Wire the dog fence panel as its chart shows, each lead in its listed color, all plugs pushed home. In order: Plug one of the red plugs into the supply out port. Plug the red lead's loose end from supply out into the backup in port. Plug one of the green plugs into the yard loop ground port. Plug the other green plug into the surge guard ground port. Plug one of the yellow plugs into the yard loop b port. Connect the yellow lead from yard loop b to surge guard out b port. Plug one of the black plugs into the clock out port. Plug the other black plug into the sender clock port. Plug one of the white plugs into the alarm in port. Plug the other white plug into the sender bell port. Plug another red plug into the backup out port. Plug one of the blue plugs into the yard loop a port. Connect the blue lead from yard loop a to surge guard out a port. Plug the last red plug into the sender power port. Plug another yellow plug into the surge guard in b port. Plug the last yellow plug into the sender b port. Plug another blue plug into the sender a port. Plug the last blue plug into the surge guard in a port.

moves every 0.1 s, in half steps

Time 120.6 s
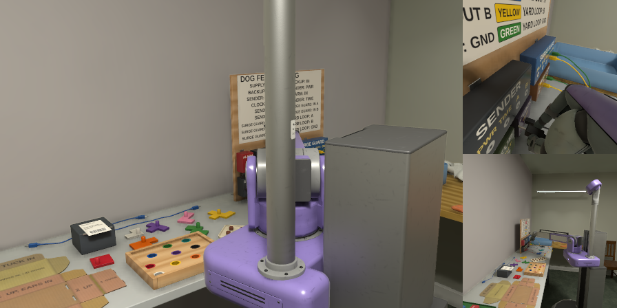C513 R550613701468587538581504559000t516537622i516560622m507533572r492529565l482531557e543570638

R488498512
R490498508
R490498508
R490498508
R492498509
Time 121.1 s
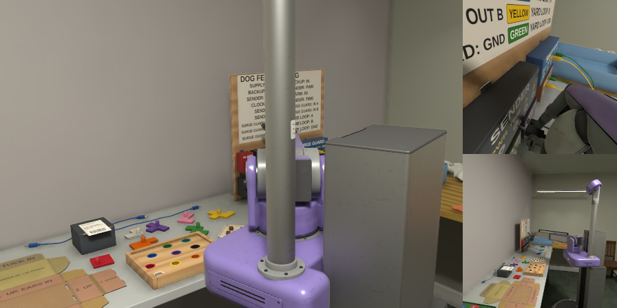C513 R547613704468587538581504559000t516537622i516560622m507533572r492529565l482531557e541570641

R491498507501502498500
R491498507501504498500
R493498503500504500500
hold
Rt501508497i501493498
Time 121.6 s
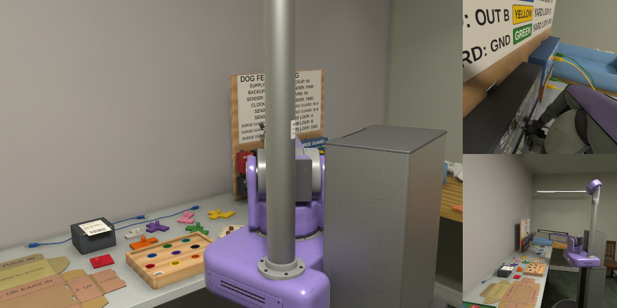C513 R546614705469587538582504557000t516537622i516560622m507533572r492529565l482531557e539570642

Rt501510497i501491498m500500499
Rt502511496i502489497l501500500
Rt502512496i502488497
R498496499t502517493i503481494
R497496501500502500500t503521491i504478492m500500499r500500498
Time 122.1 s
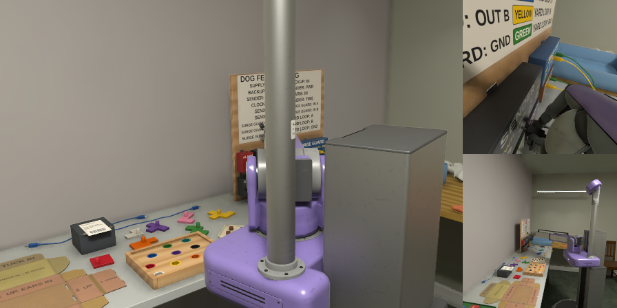C513 R546613705469587538582504557000t515537622i516560622m507533571r492529565l483531557e539570642

R495496504500504500500t503519492i504481494
R492498505500504500500t503521490i503479492
R488498504500506500500t503523489i502475490
R485498505500508500500t504525487i503472488
R483500509500508500500t506528485i506469487
